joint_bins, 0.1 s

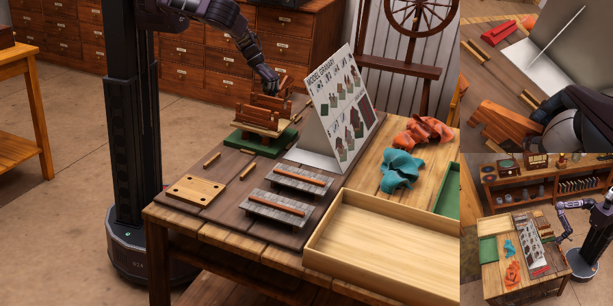R joints 92 26 -126 116 37 -73 120, 468 -60 96, 0 0 -100, 99 -17 0, 6, tips 12 30 105, 20 48 106, 5 49 105, -9 33 54, -18 33 49. Torso joints 752. Base. Camera 834 -1676 778, -26 83 -49, 95 31 3

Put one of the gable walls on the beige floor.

131 129 130 131 131 127 126 0 127 127 129 128 128 128 128 128 128 128 128 128 128 129 127 128 128 128 128
